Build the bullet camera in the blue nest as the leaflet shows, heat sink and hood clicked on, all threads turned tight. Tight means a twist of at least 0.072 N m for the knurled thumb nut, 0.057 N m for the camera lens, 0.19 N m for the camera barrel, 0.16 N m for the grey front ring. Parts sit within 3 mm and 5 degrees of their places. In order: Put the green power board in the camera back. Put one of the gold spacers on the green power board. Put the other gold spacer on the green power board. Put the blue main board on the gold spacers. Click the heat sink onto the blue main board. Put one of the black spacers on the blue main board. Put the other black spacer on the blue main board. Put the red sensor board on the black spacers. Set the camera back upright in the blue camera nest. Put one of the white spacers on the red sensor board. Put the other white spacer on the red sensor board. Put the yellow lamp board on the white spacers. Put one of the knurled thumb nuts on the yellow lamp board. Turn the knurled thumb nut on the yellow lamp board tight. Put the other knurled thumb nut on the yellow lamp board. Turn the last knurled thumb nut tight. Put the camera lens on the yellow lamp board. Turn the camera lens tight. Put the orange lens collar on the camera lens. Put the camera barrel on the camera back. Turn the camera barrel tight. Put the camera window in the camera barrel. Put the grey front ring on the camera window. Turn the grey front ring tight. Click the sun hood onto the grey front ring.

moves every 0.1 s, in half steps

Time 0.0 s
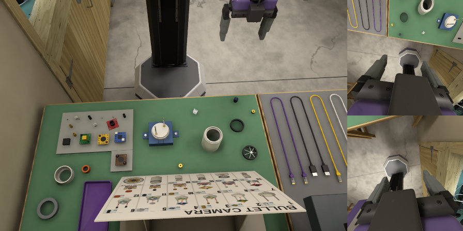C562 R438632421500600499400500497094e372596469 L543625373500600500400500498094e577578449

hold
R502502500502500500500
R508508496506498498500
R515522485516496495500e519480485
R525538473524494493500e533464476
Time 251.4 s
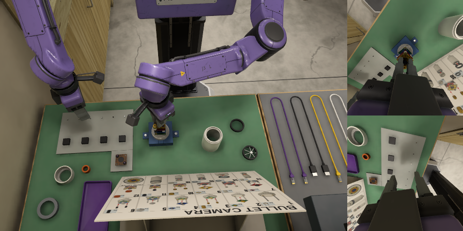C562 R427671343500600500460500591050e418556402 L486672333500600500560500420013e560628372

hold
hold
hold
hold
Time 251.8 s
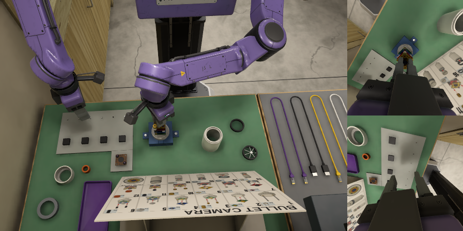C562 R427671343500600500460500591050e418556402 L486672333500600500556500417013e560628372

L500502500500528500500e496512502
L500502500500554500500
L500502500500554500500
hold
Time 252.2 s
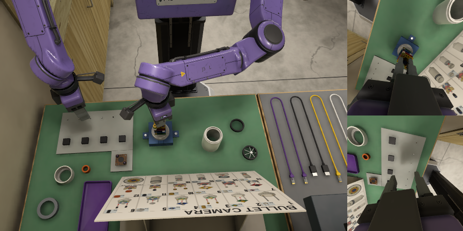C562 R427671343500600500460500591050e418556402 L486672333500600500536500407013e559629373

L500502500500514500500
hold
hold
hold
R501512480500498500488 L500500500500500500510
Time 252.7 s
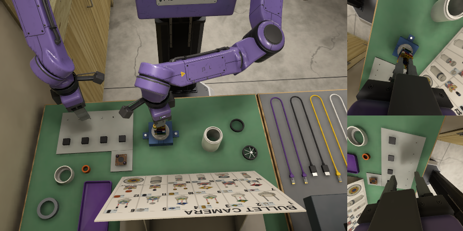C562 R427671343500600500460500591050e418556402 L486672333500600500533500405013e559630373

R500524454500494500500 L500498500500500500537
R500542420502490500500 L506484502500496500500
R501556396500488500500e497574412 L514468501500486500500
R502566380500486500500 L536464506500458500500e540478490
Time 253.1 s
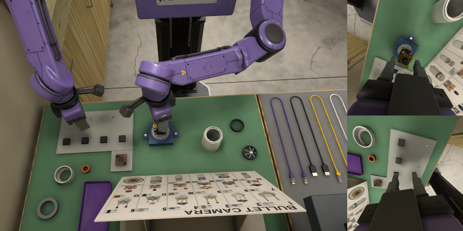C562 R427676333500600501456499590038e418563393 L487670334500600500535500406050e560628372

R501568374500486500500 L559468511500428500500e568476490
R500566378498486500500 L585478518500396500500e596472491
R502560386498488500500 L603482523502376500500e614464496
R501550406498490500500 L614486526502364500500e626458505
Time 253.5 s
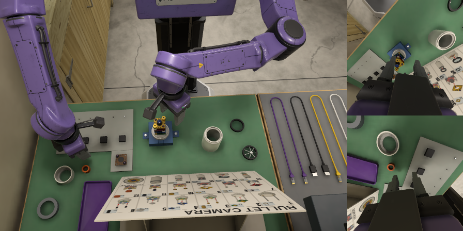C562 R427687313500600501449499586038e420579378 L498666336500600499574499433050e573624371

R500538430498492500500 L620486526502358500500e625454514
R500522458 L620486526502358500500e623450524
L620486528502356500500e618448532
R502502492 L618484528502356500500e612448538
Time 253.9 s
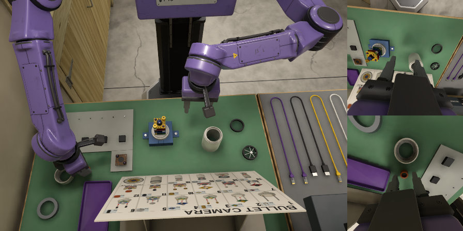C562 R427691304500600501446499584038e422589373 L517663340500600499600500504050e594617374

L618486528502356500500e607446549
L618486526502358500500e601452555
L620486526502358500500e597456563
L620484526502358500500e594456571
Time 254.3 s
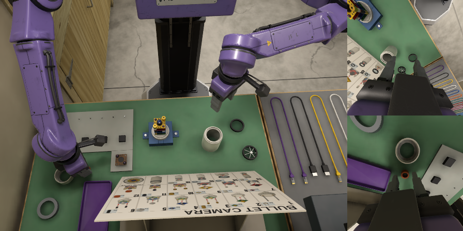C562 R427691304500600500446500584038e422589373 L536661344500600499567501574050e611609382

L618486526502358500500e584460574
L614486526502362500500e578466578
L607488522502370498500e568476575
L589490519502390498500
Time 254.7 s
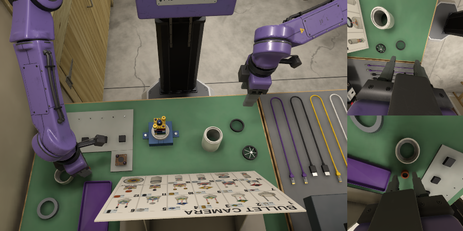C562 R427691304500600500446500584038e422589373 L554659348500600499497501600050e624604395

L567492515502416500500
L541494510500448500500
hold
hold
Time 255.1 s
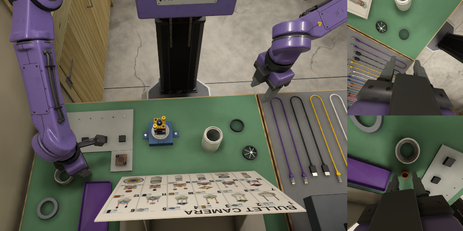C562 R427691304500600500446500584038e422589373 L563658350500600500460500592050e629602401

L502500500
hold
hold
R500512500
R498524500
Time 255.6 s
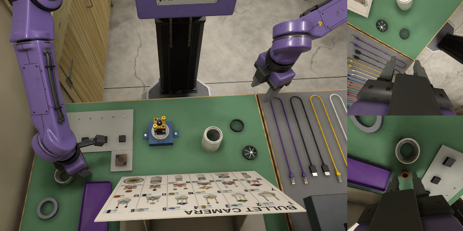C562 R427692304500600500446500584038e422589373 L563658350500600500460500592050e629602402

R498530500
R498522498
R500514500
hold
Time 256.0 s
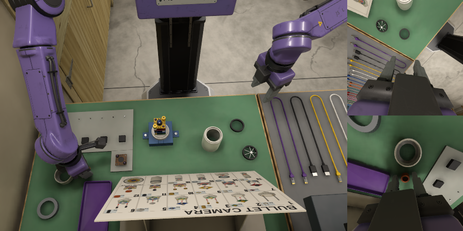C562 R427696304500600500446500584038e422592372 L563658350500600500460500592050e629602401

hold
hold
R500500500500500500483
hold
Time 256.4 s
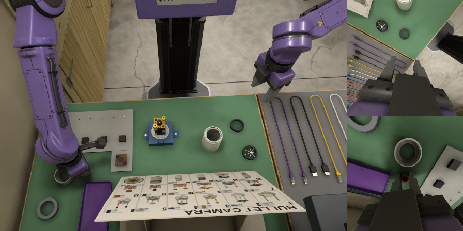C562 R427696304500600500446500584023e422592372 L563658350500600500460500592050e629602401

hold
hold
R500500500500500500497
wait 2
R500490500
R502480502
R508464504
R519452511500498500500
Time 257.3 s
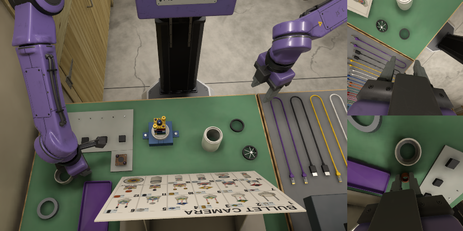C562 R427694304500600500446500584023e422590372 L563658350500600500460500592050e629602401

R543448522500496500500
R568448535500492500500
R595446547500488500500
R613444556500486500500
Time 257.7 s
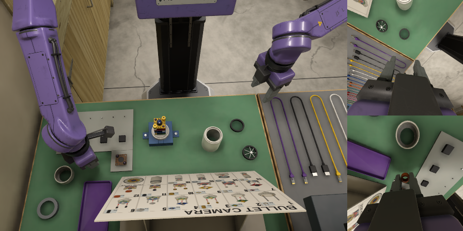C562 R436685308500600500443500582023e425581375 L563658350500600500460500592050e629602401

R623442562502486500500e544430530
R627442563502486500500e546436532
R627442563502486500500e548440532
R627440563502484500500e552444533
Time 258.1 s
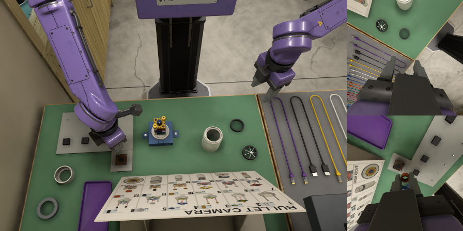C562 R456676318500600500437500578023e433569380 L563658350500600500460500592050e629602401

R627442563502484500500e554448533
R625444564502486500500e554454533
R613454558500488498500e549464527
R597466549500488498500e543474522
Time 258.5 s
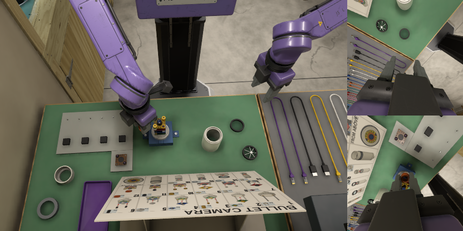C562 R476667328499600500431500572023e442561386 L563658350500600500460500592050e629602401

R570484536e531486512
R545498522502494500500
R523504513
R510504505
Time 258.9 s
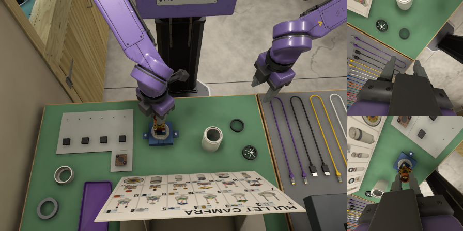C562 R486665333499600500428499569023e446560387 L563658350500600500460500592050e629602401

hold
hold
hold
R500508498508500508500
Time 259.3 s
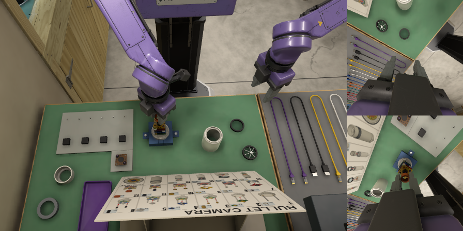C562 R486665333500600501428499569023e447560387 L563658350500600500460500592050e629602401

R502516496517500517500
R504522496523500525500
R506522496525500527500
R504516498519500521500
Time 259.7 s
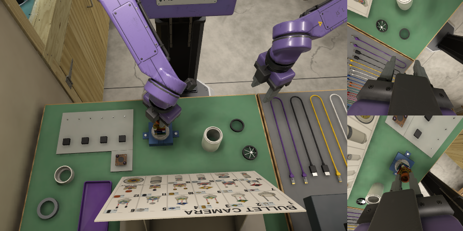C562 R486668333489599511429484568023e453565383 L563658350500600500460500592050e629602401

R502512500
R498506504
R496502504
R494502504
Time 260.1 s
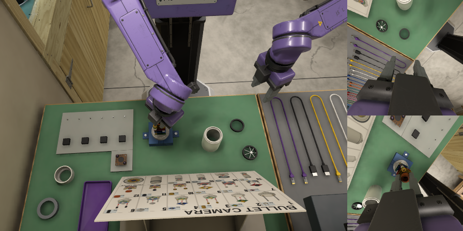C562 R486670333483597516430477567023e457568381 L563658350500600500460500592050e629602401

hold
R496502502496500494500
R498502502489500489500
R498502502483500481500
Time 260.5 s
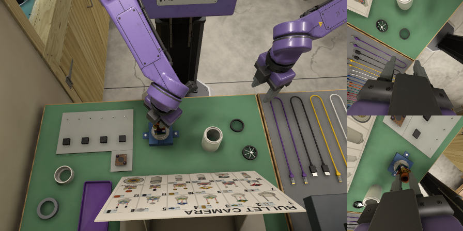C562 R486670333487598513429482568023e455566381 L563658350500600500460500592050e629602402

R498504502479500477500
R498506502479500479500
R500510500483500483500
R502512500
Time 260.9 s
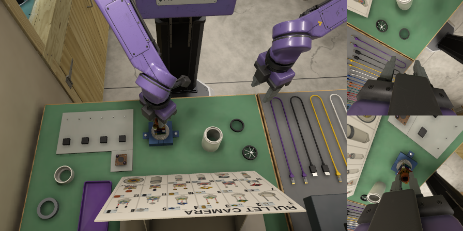C562 R486671333498600502428497569023e450563384 L563658350500600500460500592050e629602401

R502514500496500494500
hold
hold
hold
hold
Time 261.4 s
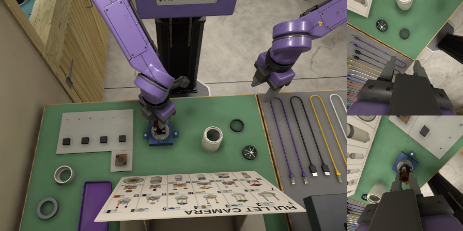C562 R486673333500600501428499569023e449563384 L563658350500600500460500592050e629602401

R500500500500500500508
hold
hold
hold
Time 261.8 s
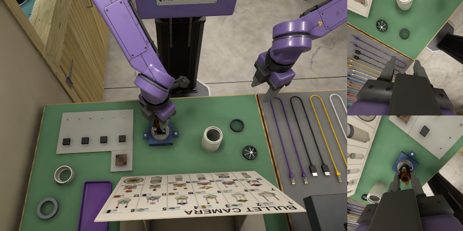C562 R486673333500600501428499569031e449563384 L563658350500600500460500592050e629602401

R496492500500500500519
R490476501e483490511
R474466503500502500500e471482520
R450466507500508500500e459478524
